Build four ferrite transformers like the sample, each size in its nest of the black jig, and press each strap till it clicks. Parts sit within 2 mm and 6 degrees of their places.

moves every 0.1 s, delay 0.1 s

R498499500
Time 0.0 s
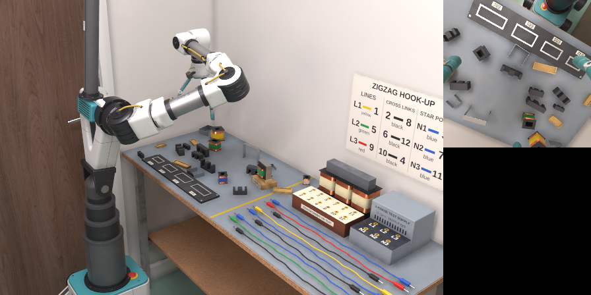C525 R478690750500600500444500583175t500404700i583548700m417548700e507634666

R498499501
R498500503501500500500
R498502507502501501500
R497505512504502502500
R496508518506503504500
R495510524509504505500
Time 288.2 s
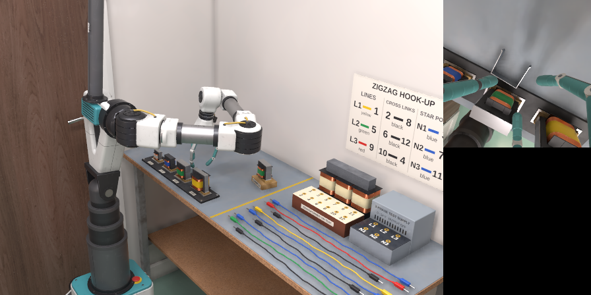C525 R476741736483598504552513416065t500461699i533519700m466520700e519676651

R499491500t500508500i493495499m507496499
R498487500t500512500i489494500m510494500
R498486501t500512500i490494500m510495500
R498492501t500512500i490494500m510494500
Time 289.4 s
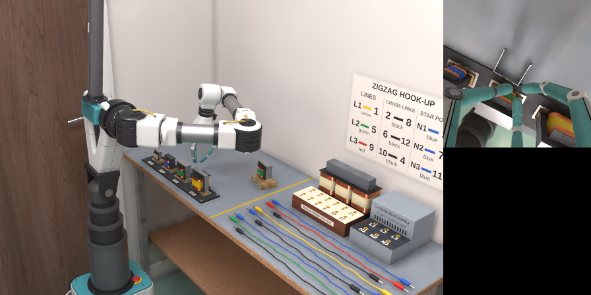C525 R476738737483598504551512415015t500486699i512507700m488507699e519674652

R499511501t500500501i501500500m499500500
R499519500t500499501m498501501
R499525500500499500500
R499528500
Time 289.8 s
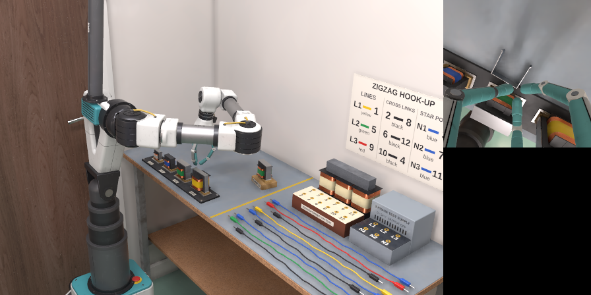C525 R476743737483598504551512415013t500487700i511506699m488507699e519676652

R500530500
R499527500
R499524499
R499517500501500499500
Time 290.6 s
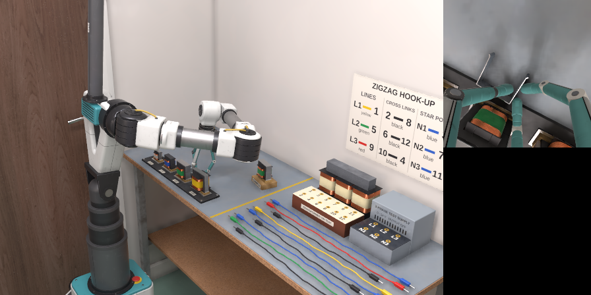C525 R476756737483599504552512416014t500487700i512506699m488507699e519683651

Rt500504499i498499501m502499501
hold
Rt500504499m503499500
Rt500504499i497499499m503498499
hold
Rt500503500i498499500
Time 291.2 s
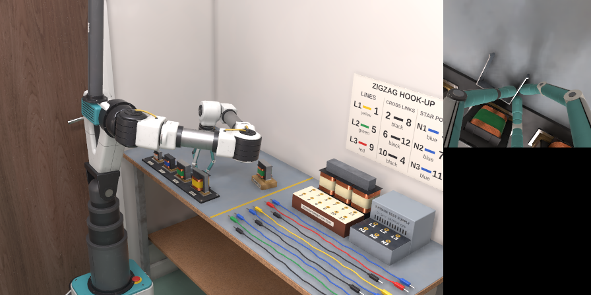C525 R476756737483599504552512416005t500493698i509505699m492505700e519683651

Rt500503500m502499500
Ri498498500m502498499
Rm502498499
Ri498497499m502497499
Ri498496499
Rm502497499
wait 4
R499493502
R499487504500501500500
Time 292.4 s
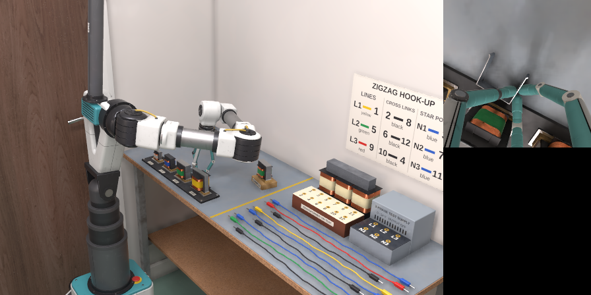C525 R476756737483599504552512416003t500493699i508504700m493504699e519683651

R500485511500508500500
R501488517499515500500e502492509
R502493519499520500500
R502496518500520499500
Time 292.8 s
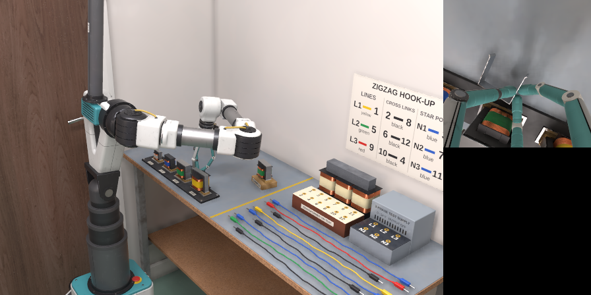C525 R477752741484599506541512409003t500493699i508504700m493504699e519681654

R501498515500520499500
R501499514500519499500
R501500513500518500500
R501502512500516500500
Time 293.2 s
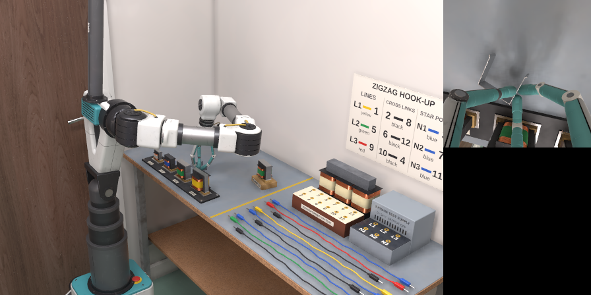C525 R477752745486599508522511403003t500493699i508504700m493504699e519680656

R500503510501514500500
R499504508501513500500
R499507506500510500500
R499510503500506500500
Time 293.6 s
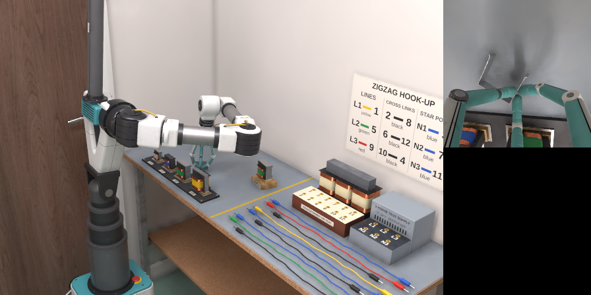C525 R478753749487599511506512401003t500493699i508504700m493504699e519681658

R499509502500503500500
hold
hold
hold
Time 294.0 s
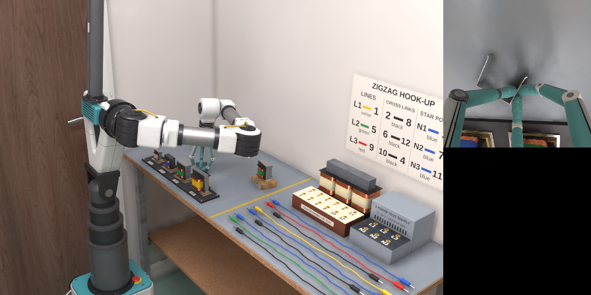C525 R478756750487599512502512401003t500493699i508504700m493504699e519683659

hold
Rt500501500i500501500m499500500
R499498500t500501500i500500501m500501500
Rt500499500i501500500m499500500
R499496500t500498500i502500500m499500500
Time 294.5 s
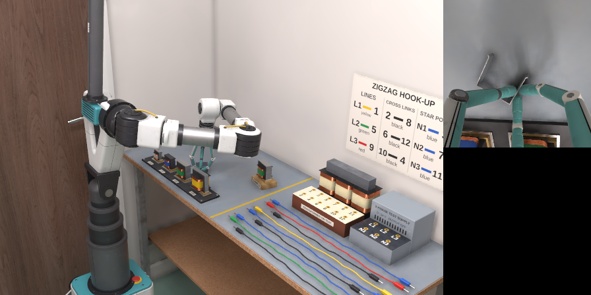C525 R478756749487599512502512401005t500492699i508505701m492505700e519683658

R498489500t500497500i502501499m498501500
R498483500500498499500t500497500i503501500m497502500
R498483501500491498500t500492500i507504500m493504500
R498486501500484497500t500487500i511507500m489506500
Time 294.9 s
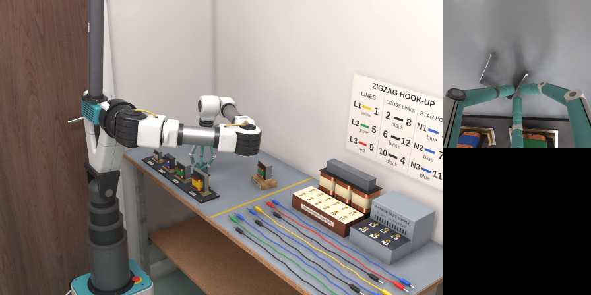C525 R478752749488599512504512401011t500488699i511506700m490506700e519681658

R498490502501478496500t500484500i513508500m486508500
R497491502501475495500t500484500i514509500m485508500
R496492503501473495500t500486500i513508500m487507500
R495492505501471495500
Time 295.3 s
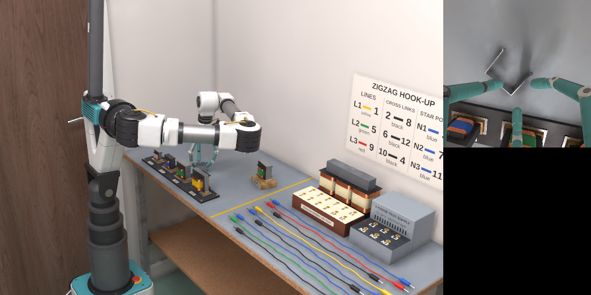C525 R478749750490599510528512405052t500467700i528516700m472516700e519679661

R494493506500468495500e500492514
R493493507500466495500
R491495509500464495500
R491496509500462495500
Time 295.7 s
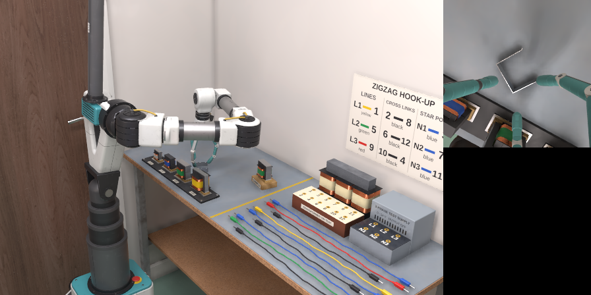C525 R476747752493600506565510424064t500462700i534520700m467519700e519676667

R490498510499461495500
R490499510499461495500
R490500510499462495500
R491500509499464496500
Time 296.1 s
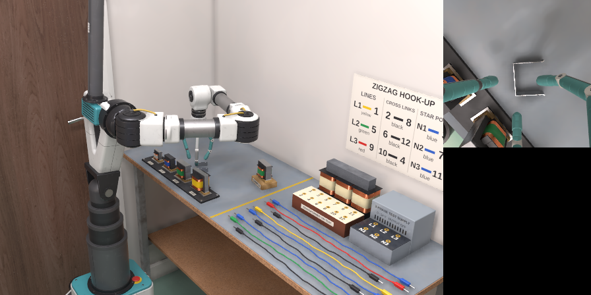C525 R474747754496600503589505455064t500462700i534520700m467519700e519675673

R492501508499466496500
R493503506498469497500
R495505504498476498500
R497506503499483498500
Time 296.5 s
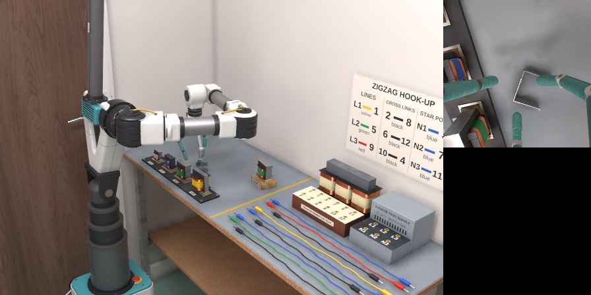C525 R472748757499600501600501491064t500462700i534520700m467519700e518675679

R498505501500490499500
hold
hold
hold
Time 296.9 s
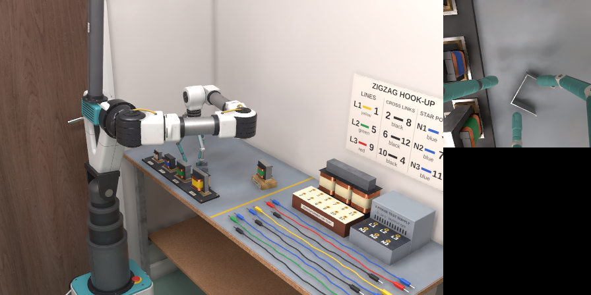C525 R472749757500600500600500503064t500462700i534520700m467519700e517675681

hold
R499502500500499500500t500494500i504502500m495503500e500498499
R499506500500498500500t500492500i507504500m493504500
R499509500499497500500t500493500
R498512500t500497500m497502500
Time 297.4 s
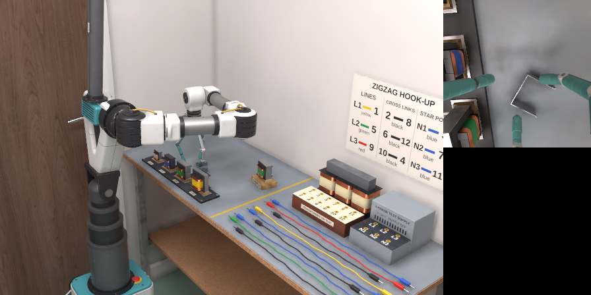C525 R472751757500600500600500505077t500455700i539522700m461522700e517675681

R498512500
R498512500
R499510500
R499509500
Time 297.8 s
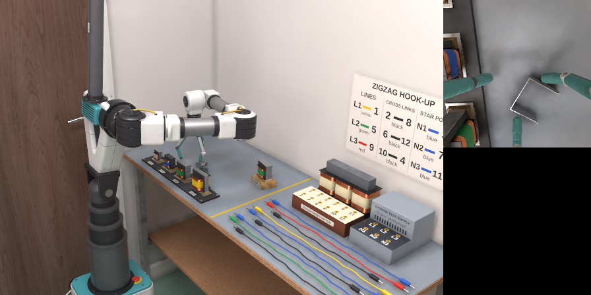C525 R472755757500600499600500506080t500453700i540523700m460523700e517677681

hold
hold
hold
hold
Ri496498500m504498500
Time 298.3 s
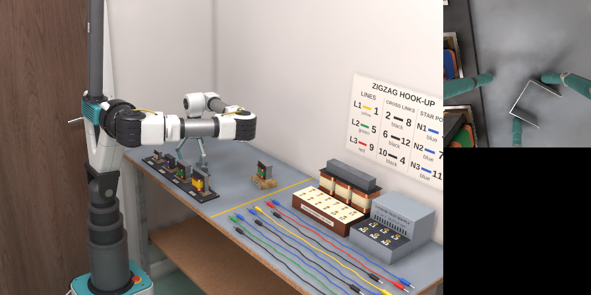C525 R472757757500600499600500506080t500453700i540523700m460523700e517678681

hold
Ri496498500m504498500
Ri496497500m503498500
Ri496497500m503498500
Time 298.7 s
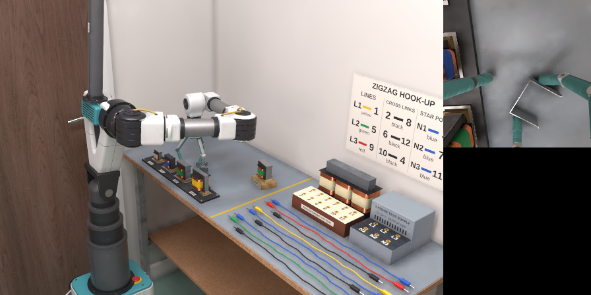C525 R472757757500600499600500506074t500453700i536521700m464521700e517678681

Ri496498500m503498500
Ri496498500m504498500
Ri496499499
hold
hold
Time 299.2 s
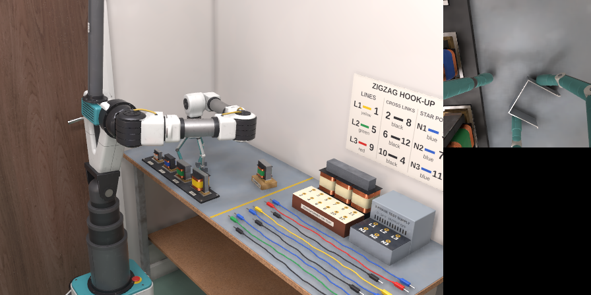C525 R472757757500600499600500506071t500453700i534519700m465519700e517678681

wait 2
R499495500500502499500
R499490500500505499500
R498485501501512500500
R498483501500518500500
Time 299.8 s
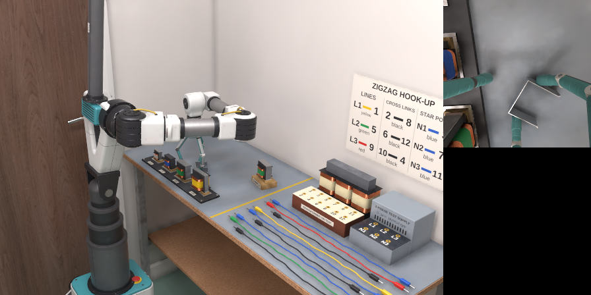C525 R472756757500600499600500504071t500453700i534519700m465519700e517678681

R498482502500523500500
R497481503500527500500
R494483507500531500500
R491485511500534500500
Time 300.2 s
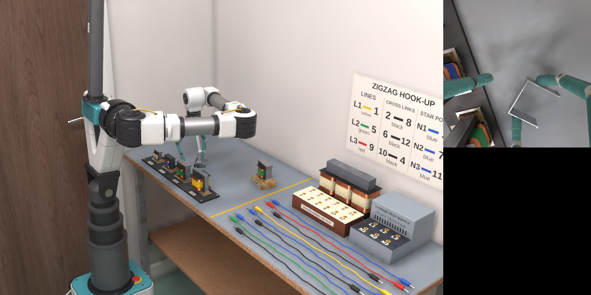C525 R471750757500600500598500481071t500453700i534519700m465519700e517675682

R488490517500537500500
R485494520500539499500
R484497522500540499500
R484499523500541499500
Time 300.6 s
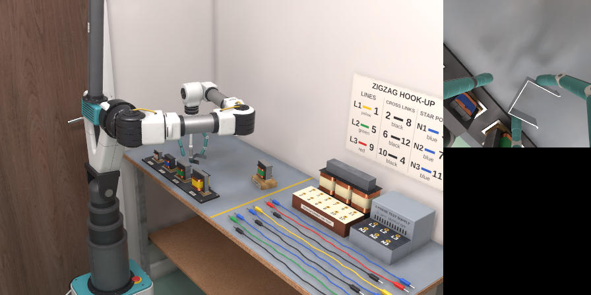C525 R468747762500600500582500443071t500453700i534519700m465519700e516674687

R484499523501541500500
R483499523501541500500
R483499523501541500500
R483499523500541500500
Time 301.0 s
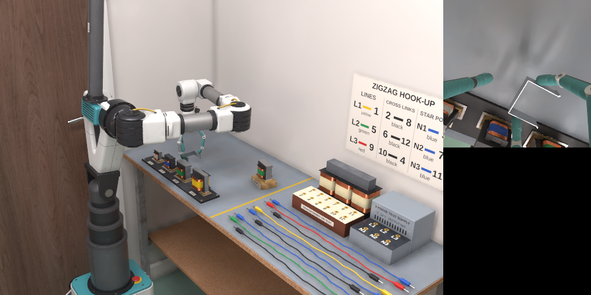C525 R464747769500600500548500412071t500453700i534519700m465519700e513675696

R484500523500541500500
R484499522500541500500
R484499522501541500500
R484499522501541500500
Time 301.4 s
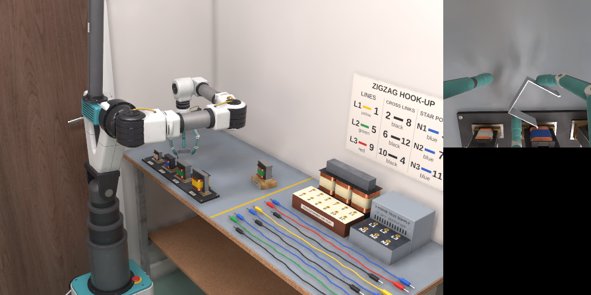C525 R458747778500600500498500400071t500453700i534519700m465519700e508676706

R484501522501541500500e487499521
R485503521500540500500
R488507517500538500500
R491512511500534500500
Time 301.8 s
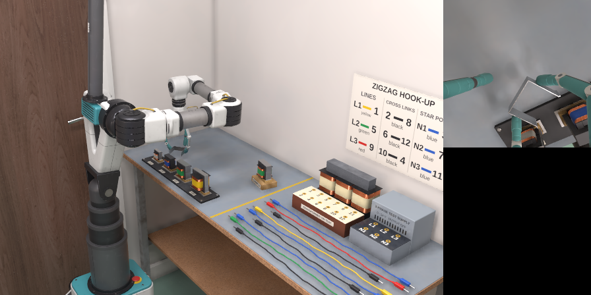C525 R454747784500600501458501409071t500453700i534519700m465519700e504675711

R495515506500531500500
R497516503501527500500
R498514502501521500500
R498513501500516500500
